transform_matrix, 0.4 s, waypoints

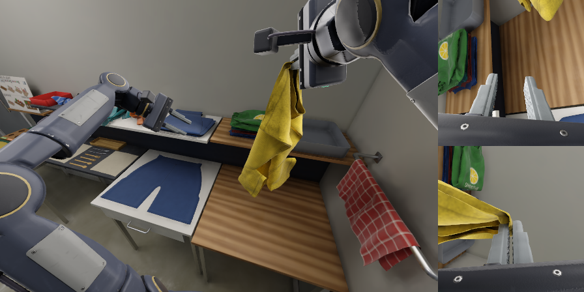R 448 -17 1577, 93 17 -32, 28 25 93, 4. L 477 281 1361, 40 -68 -61, -75 14 -65, 32. Base. Head 17 36. Camera 55 28 1624, 78 24 -58, 30 -95 0
right matrix: -0.242 0.275 0.930 0.448 0.952 0.253 0.173 -0.017 -0.188 0.928 -0.323 1.577; gripper: 0.004
left matrix: -0.526 -0.750 0.401 0.477 -0.719 0.141 -0.680 0.281 0.453 -0.646 -0.614 1.361; gripper: 0.032
base: 0.000 0.000 0.000
head: 0.302 0.620

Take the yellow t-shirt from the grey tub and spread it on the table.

right matrix: -0.177 0.342 0.923 0.451 0.973 0.203 0.112 -0.019 -0.149 0.918 -0.368 1.558; gripper: 0.006
left matrix: -0.345 -0.870 0.353 0.455 -0.663 -0.040 -0.747 0.245 0.664 -0.492 -0.563 1.366; gripper: 0.042
